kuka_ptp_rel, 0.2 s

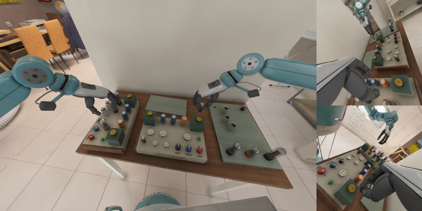R joints 106 64 -103 104 119 -57 -49, 458 -243 186, 0 -1 -100, 19 98 -1, 11, tips 15 33 124, 21 58 125, 4 60 125. L joints 70 53 -53 114 88 -74 -11, 460 175 214, 0 1 -100, -43 90 0, 45, tips 15 -17 124, 21 -77 125, 4 -77 125. Torso joints 313. Base. Head -6 47. Camera 146 -9 549, 68 -7 -73, -11 -99 0

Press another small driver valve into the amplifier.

R: PTP_REL {A1 -1.56, A2 -3.30, A3 1.25, A4 0.02, A5 1.91, A6 -1.65, A7 -5.04}
R: GRIP(0.0)
L: PTP_REL {A1 -0.26, A2 -0.03, A3 -0.13, A4 -0.19, A5 -0.12, A6 0.22, A7 -0.23}
L: GRIP(44.7)
SET_torso({t1 1.8})
